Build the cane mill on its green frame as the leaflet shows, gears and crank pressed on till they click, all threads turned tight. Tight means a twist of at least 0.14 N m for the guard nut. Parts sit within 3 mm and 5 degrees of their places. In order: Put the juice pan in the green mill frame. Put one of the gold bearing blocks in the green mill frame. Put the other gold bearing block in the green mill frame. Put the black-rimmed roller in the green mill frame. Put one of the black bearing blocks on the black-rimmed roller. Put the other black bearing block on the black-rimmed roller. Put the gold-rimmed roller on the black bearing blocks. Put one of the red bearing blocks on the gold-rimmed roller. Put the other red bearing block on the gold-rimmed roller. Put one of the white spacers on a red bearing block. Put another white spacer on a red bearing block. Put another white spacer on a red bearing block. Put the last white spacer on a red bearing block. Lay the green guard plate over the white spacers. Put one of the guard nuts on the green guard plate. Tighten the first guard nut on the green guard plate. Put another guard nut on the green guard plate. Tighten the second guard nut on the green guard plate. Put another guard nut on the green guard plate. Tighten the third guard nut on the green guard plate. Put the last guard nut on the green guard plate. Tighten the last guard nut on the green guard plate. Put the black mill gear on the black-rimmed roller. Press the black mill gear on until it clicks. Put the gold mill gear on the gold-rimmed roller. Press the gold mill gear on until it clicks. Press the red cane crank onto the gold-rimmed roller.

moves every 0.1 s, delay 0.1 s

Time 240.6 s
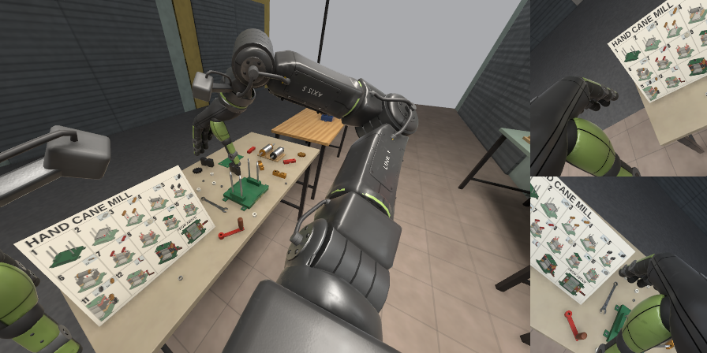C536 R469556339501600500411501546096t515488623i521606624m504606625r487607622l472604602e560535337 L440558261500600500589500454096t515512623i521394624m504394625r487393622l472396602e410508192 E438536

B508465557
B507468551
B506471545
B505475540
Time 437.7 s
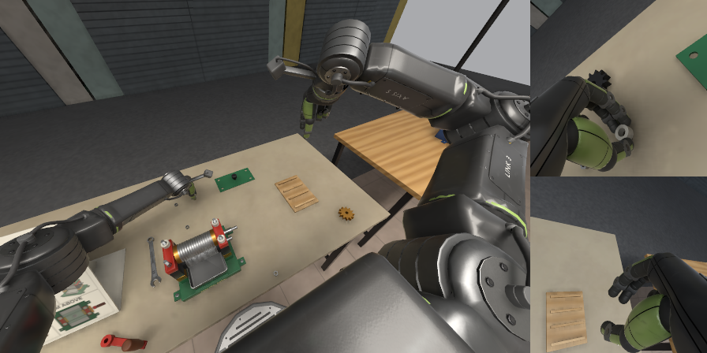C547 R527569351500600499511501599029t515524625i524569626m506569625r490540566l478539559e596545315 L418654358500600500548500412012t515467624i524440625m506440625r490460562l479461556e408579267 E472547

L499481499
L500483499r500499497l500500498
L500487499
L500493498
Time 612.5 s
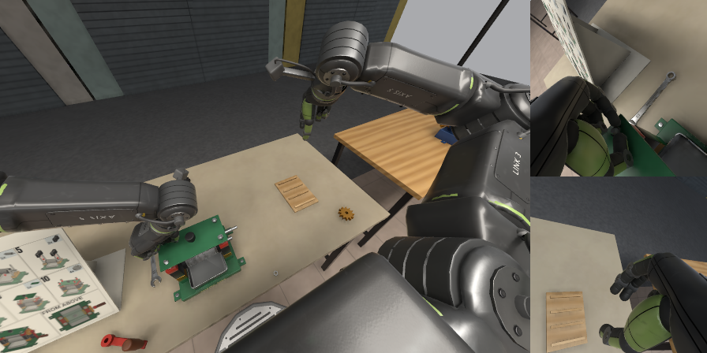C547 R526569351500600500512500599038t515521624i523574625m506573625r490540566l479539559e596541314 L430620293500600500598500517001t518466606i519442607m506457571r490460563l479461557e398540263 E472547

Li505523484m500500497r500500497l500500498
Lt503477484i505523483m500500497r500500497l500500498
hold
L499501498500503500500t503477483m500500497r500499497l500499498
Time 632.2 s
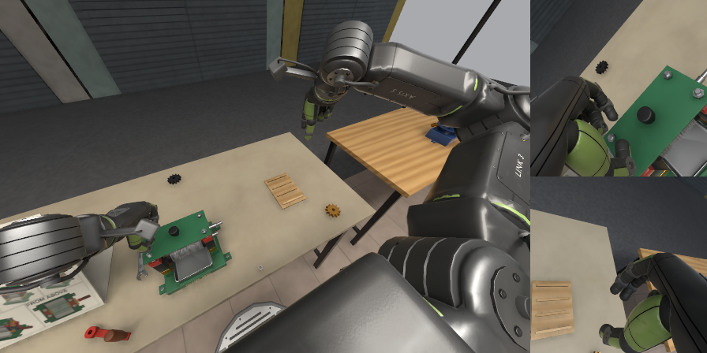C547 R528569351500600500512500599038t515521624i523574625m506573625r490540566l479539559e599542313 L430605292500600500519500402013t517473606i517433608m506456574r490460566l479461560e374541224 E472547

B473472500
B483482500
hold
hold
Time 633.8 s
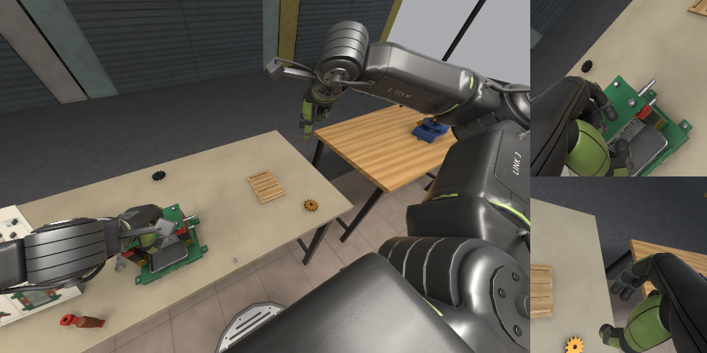C547 R526569351500600500512500599038t515521624i523574625m506573625r490540566l479539559e597541314 L435609293500600500529500404013t517473606i517433608m506456574r490460566l479461560e376543234 E472547

L545535497500474500500
L546536497500473500500
L544537497501475500500
L541539496501477500500e561533537
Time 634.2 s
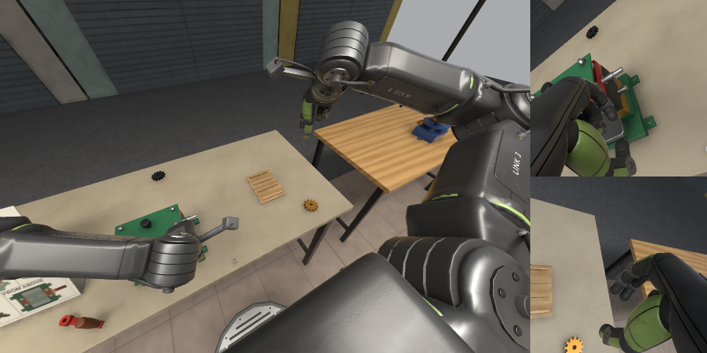C547 R526569351500600500512500599038t515521624i523574625m506573625r490540566l479539559e596541313 L454625292500600499563499422013t517473606i517433608m506456574r490460566l479461560e396558264 E472547

L534541496500480500500e551530524
L526539498500485500500e536544507
L516531498500490499500e518546495
L508520498501495499500e509534492
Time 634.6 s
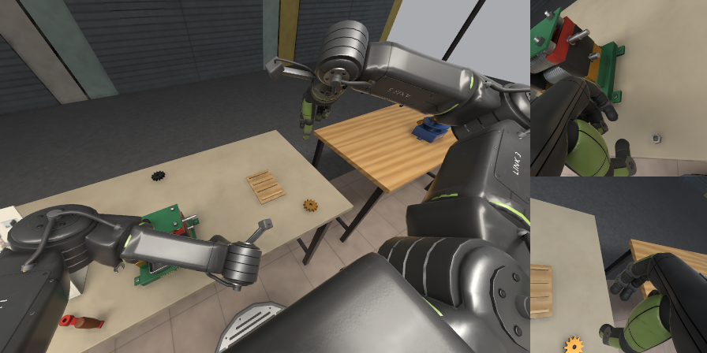C547 R526569351500600500512500599038t515521624i523574625m506573625r490540566l479539559e596541314 L468643291499600500583500444013t517473606i517433608m506456574r490460566l479461560e417575274 E472547

L503510499501498499500e505517495
L501502499e502506498
L500499499500500500500
hold
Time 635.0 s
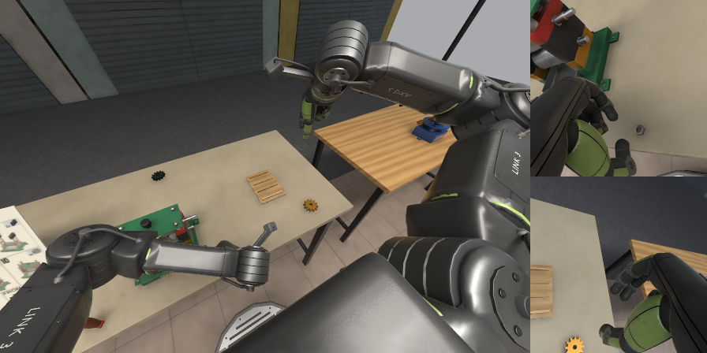C547 R526569351500600500512500599038t515521624i523574625m506573625r490540566l479539559e596541314 L471649291500600500586500448013t517473606i517433608m506456574r490460566l479461560e420584272 E472547

L500500500500502500500
L499507502500509500500e496502497
L499515504500516500500e493501497
L499520505501518500500e494499498
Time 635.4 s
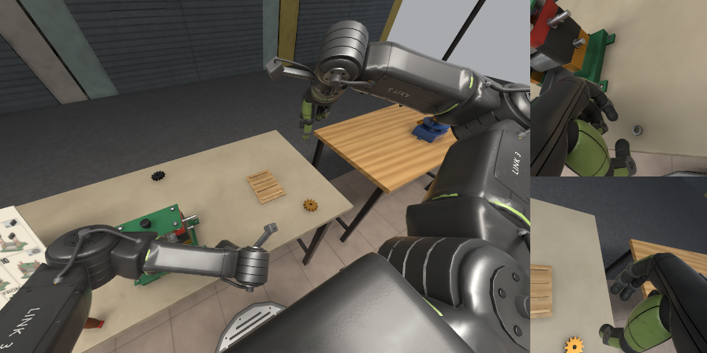C547 R526569351500600500512500599038t515521624i523574625m506573625r490540566l479539559e596541314 L471650292500600500582500443013t517473606i517433608m506456574r490460566l479461560e419585271 E472547

L499520504501516500500
L499515502500509500500
L500510500500503500500
L500504499
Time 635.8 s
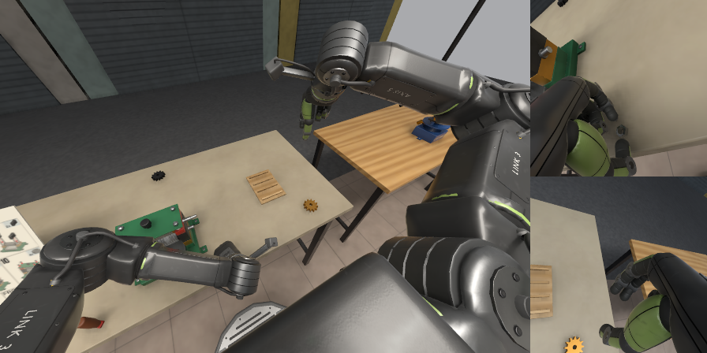C547 R526569351500600500512500599038t515521624i523574625m506573625r490540566l479539559e596541314 L471659294500600500568500427013t517473606i517433608m506456574r490460566l479461560e417585270 E472547

hold
hold
Lt500496500i500504501
hold
Lt500496500i501505500
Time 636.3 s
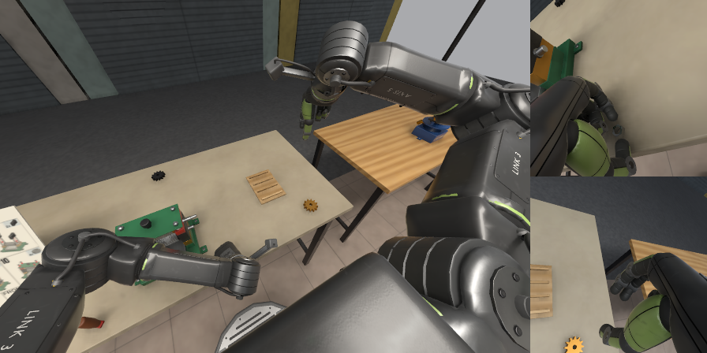C547 R526569351500600500512500599038t515521624i523574625m506573625r490540566l479539559e596541314 L471660294500600500568500427012t518472606i517434607m506456574r490460566l479461560e418585270 E472547

Li501505500
Lt500498500i501505500
Lt500502500i500505500
Lt500504500i500504501
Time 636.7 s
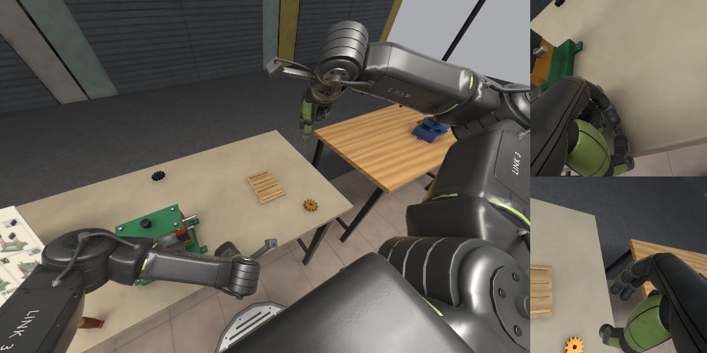C547 R526569351500600500512500599038t515521624i523574625m506573625r490540566l479539559e596541314 L471660294500600500568500427005t518468607i519440607m506456574r490460566l479461560e418585270 E472547

Li500504501
Li501505500
Li501505500
Lt500498499i500501499
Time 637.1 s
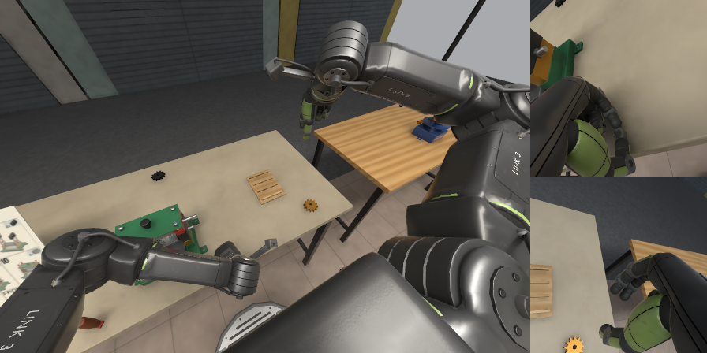C547 R526569351500600500512500599038t515521624i523574625m506573625r490540566l479539559e596541314 L471660294500600500568500427006t518472607i519445608m506456574r490460566l479461560e418585270 E472547

Lt500495498i500502498m500500498r500500498l500500498
L500498498m500500497r500500497l501500497
L499493499t500496499m500500497
L499488500t500498499i501504498m500500497r500500497l501499497
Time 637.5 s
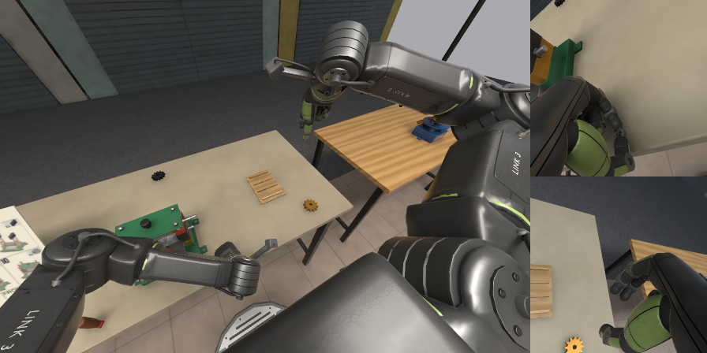C547 R526569351500600500512500599038t515521624i523574625m506573625r490540566l479539559e596541314 L471660294500600500568500426003t518469606i519445608m507456573r491460565l479461558e418585270 E472547

L499483499m500500497r500500497
L500483498m500500497l500500498
L500486499m500500497r500500497l500500498
L499491499
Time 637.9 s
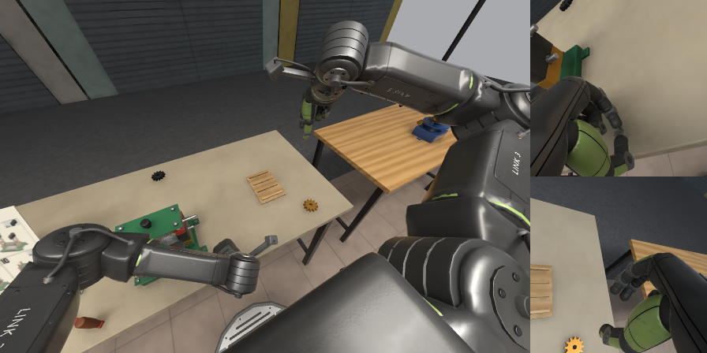C547 R526569351500600500512500599038t515521624i523574625m506573625r490540566l479539559e596541314 L471654294500600500568500427003t518469606i519445608m507456569r491460561l479460555e417582271 E472547

L500495499m500500497r499499498l500499498
L500498499
hold
Lm500499499r500499499l500499499
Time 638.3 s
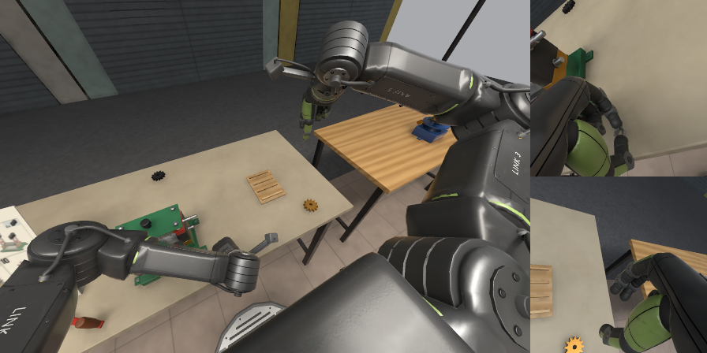C547 R526569351500600500512500599038t515521624i523574625m506573625r490540566l479539559e596541314 L471651294500600500568500427003t518469606i519445608m507456565r490459559l479459553e416581272 E472547

L495495499500495500500
L486488498500486500500e496493501
L476481497500476500500e494480504
L470476497500469500500e493471505
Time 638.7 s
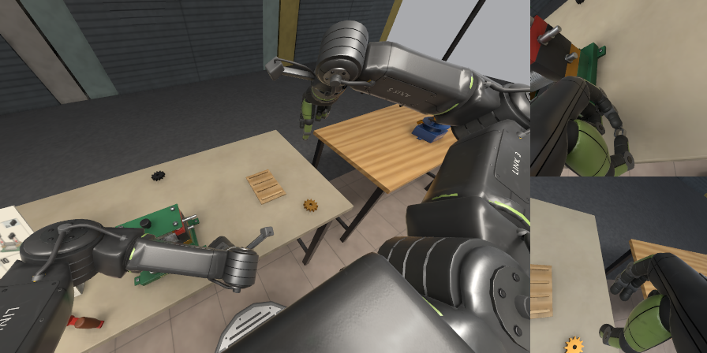C547 R526569351500600500512500599038t515521624i523574625m506573625r490540566l479539559e596541314 L467648294500600500578500437003t518469606i519445608m507455565r490459558l478458552e415579272 E472547

L467473496500466500500e491465504
L466473494500465501500e489462502
L469475489500464500500e491462500
L473478482499464500500e491464498
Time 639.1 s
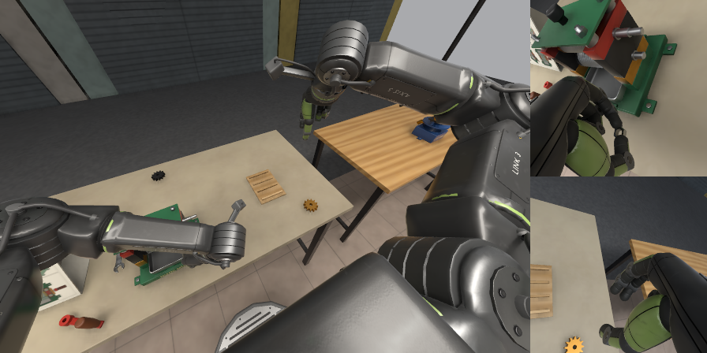C547 R526569351500600500512500599038t515521624i523574625m506573625r490540566l479539559e596541314 L453637292500600501599500483003t518469606i519445608m507455565r490459558l478458552e411565273 E472547

Re500501500 L476482476499464500500e489472495
L478484472499464500500e486478491
L477484472500464501500e480480487
L476484475500464501500e477485483
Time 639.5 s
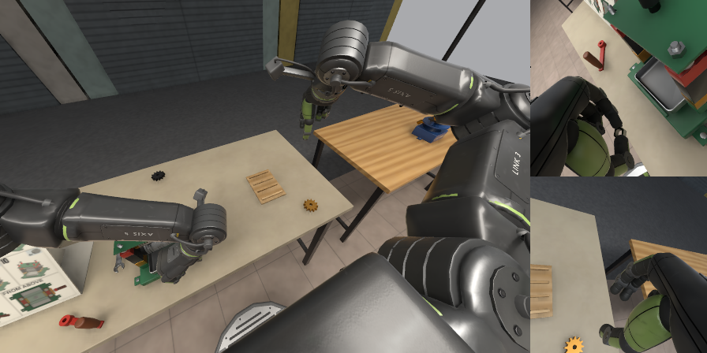C547 R526569351500600500512500599038t515521624i523574625m506573625r490540566l479539559e596541314 L443629282500600501593500536003t518469606i519445608m507455565r490459558l478458552e405552270 E472547

L472485484499464500500e475479479
L466486497499464500500e474483476
L460484509500464500500e474489474
L456485517500465500500
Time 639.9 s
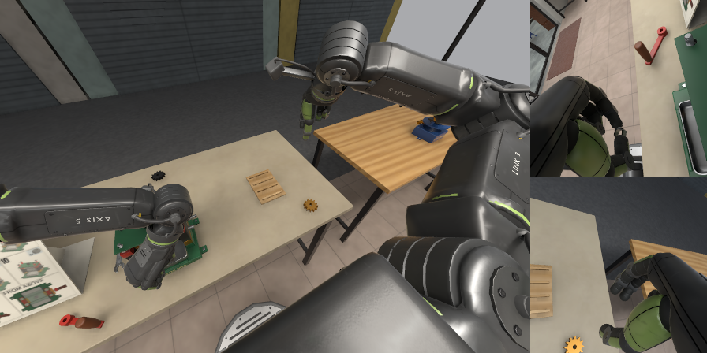C547 R526569351500600500512500599038t515521624i523574625m506573625r490540566l479539559e596541314 L430623278499600500560500580003t518469606i519445608m507455565r490459558l478458552e395544261 E472547

L454485521500466500500
L455485522500467500500
L463488518500472501500
L475492512500481501500
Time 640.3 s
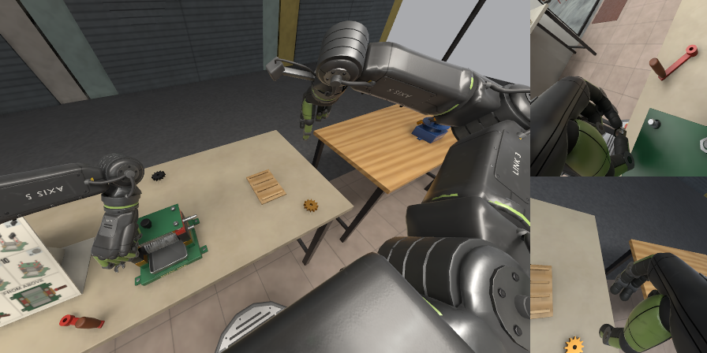C547 R526569351500600500512500599038t515521624i523574625m506573625r490540566l479539559e597541314 L411616287500600500513500599003t518469606i519445608m507455565r490459558l478458552e386543251 E472547

L486495506501489501500
L494497501
hold
hold
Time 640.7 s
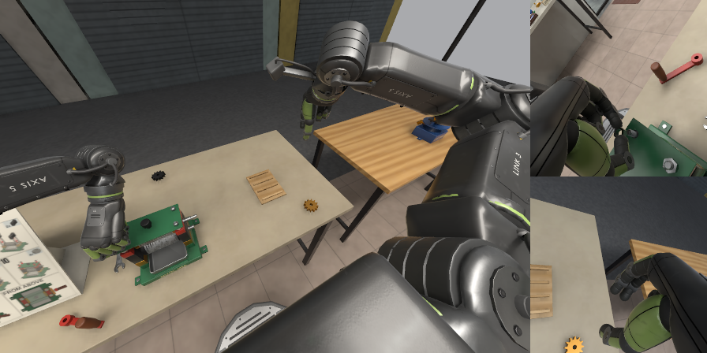C547 R527569351500600500512500599038t515521624i523574625m506573625r490540566l479539559e597541313 L405615289499600500499500600003t518469606i519445608m507455565r490459558l478458552e385543250 E472547

hold
L497501499500500499500
L496503499t499499499i501506497r500499499
L496505498500500499500
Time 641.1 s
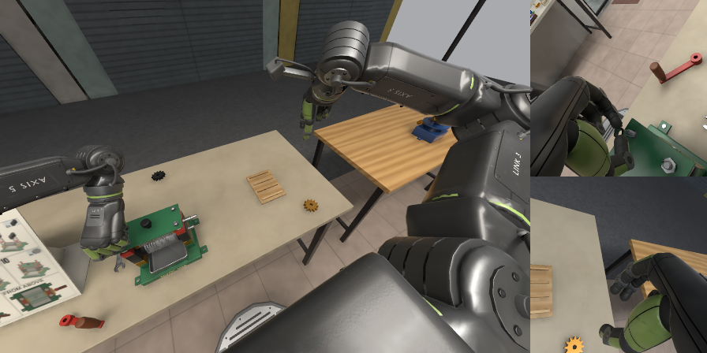C547 R526569351500600500512500599038t515521624i523574625m506573625r490540566l479539559e597541313 L405615289500600500499500600003t518469606i519445608m507455565r490459558l478458552e385543250 E472547

L497505498
L499503498
L500501499500501500500
L500501499500504500500
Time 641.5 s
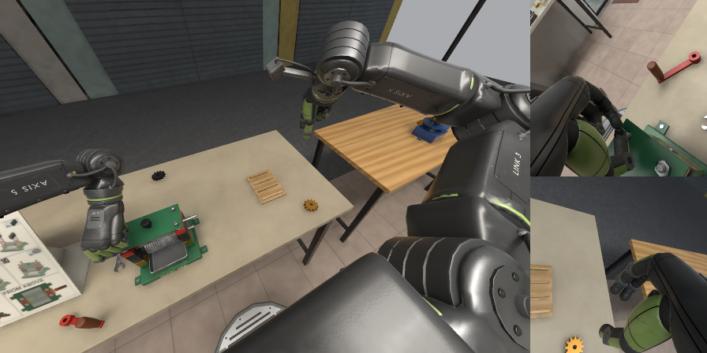C547 R527569351500600500512500599038t515521624i523574625m506573625r490540566l479539559e597541314 L404617289500600500499500600004t518469606i519445608m507455565r490458557l478458552e384545249 E472547

L500502499500508500500
L500503499500513500500
L499502499500518500500
L499502498500526500500
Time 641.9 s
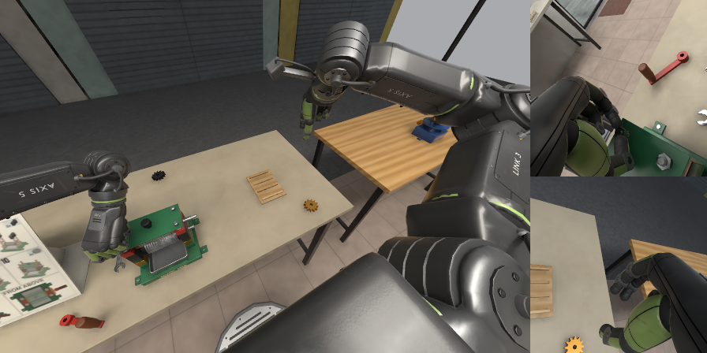C547 R527569351500600500512500599038t515521624i523574625m506573625r490540566l479539559e597541314 L404619289500600500514500599004t517469606i519445608m507455565r490458557l478458552e385545250 E472547

L499501499500534500500e503492502
L498501499500543500500
L498501499500550500500
L497501499500553500500
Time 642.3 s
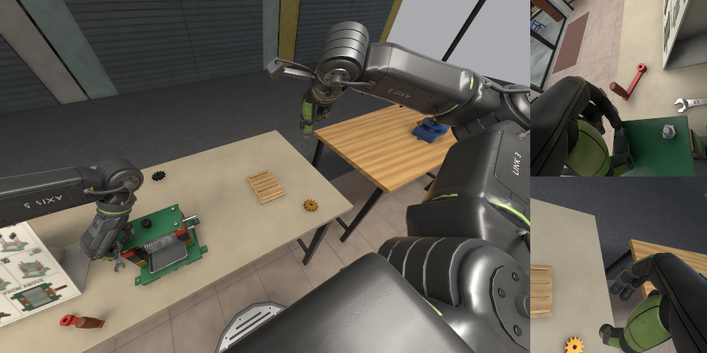C547 R526569351500600500512500599038t515521624i523574625m506573625r490540566l479539559e596541314 L403619289500600500565500576004t517469606i519445608m507455565r490458557l478458552e385542251 E472547

L497501500500553499500e493487485
L498501500500553500500
L498501500500553500500
L499501500500553499500e481499464
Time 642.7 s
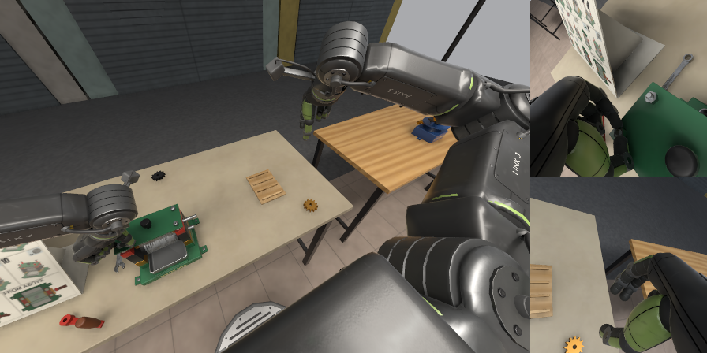C547 R526569351500600500512500599038t515521624i523574625m506573625r490540566l479539559e596541314 L402619289500600500600500505004t517469606i519445608m507455565r490458557l478458552e382537244 E472547

L500501500500553499500e477509455
L500501501500554500500e476518447
L501500501501553500500e479524441
L501500501501553500500
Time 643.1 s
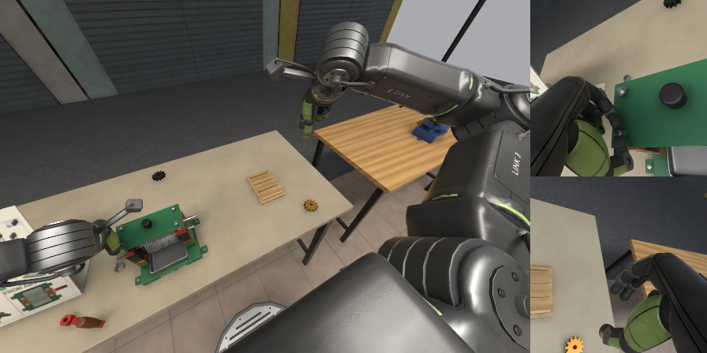C547 R526569351500600500512500599038t515521624i523574625m506573625r490540566l479539559e597541314 L402619291500600499573499432004t517469606i519445608m507455565r490458557l478458552e373539225 E472547

L502500500501551500500
L502500500500543500500
L502500500500536499500
L502500499500533499500t501499500i501505497
